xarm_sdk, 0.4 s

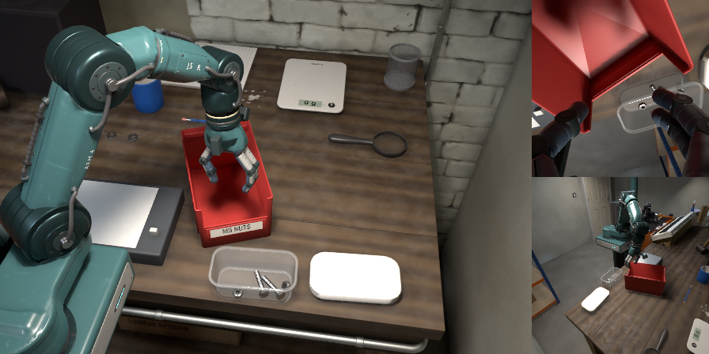R 284 376 159, 7 -16 -98, 98 -20 10, 54, tips 0 -35 122, 10 33 123, -10 34 123. Camera 460 -301 897, -11 68 -72, 99 15 -1
arm.set_servo_cartesian([284.3, 375.9, 159.2, 174.0, 8.0, 77.8])
arm.set_gripper_position(430)
arm.move_thumb(0.0, -34.6, 122.3)
arm.move_index(9.7, 33.1, 123.2)
arm.move_middle(-9.7, 33.5, 123.3)

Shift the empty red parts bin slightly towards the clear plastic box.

arm.set_servo_cartesian([227.4, 395.6, 163.3, 176.8, 12.1, 94.9])
arm.set_gripper_position(433)
arm.move_thumb(0.0, -35.3, 122.4)
arm.move_index(9.7, 32.7, 122.9)
arm.move_middle(-9.7, 32.9, 123.3)
